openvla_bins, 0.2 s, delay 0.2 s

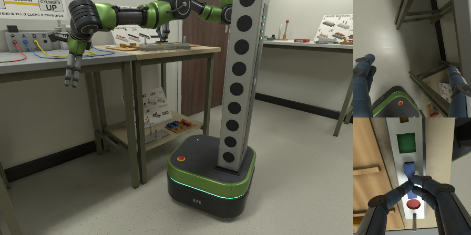R -85 -468 1263, -3 92 39, 63 33 -70, 0, tips 0 -7 145, 12 7 146, -12 6 147. L -384 -164 778, -42 77 48, -35 -63 69, 126, tips 0 75 145, 12 -74 147, -12 -74 147. Base. Camera 974, 1 -92 -39

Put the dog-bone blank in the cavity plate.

128 128 128 128 128 128 0 128 128 128 128 128 128 128 128 128 128 128 128 128 128 128 255 128 128 128 128 128 128 128 128 128 128 128 128
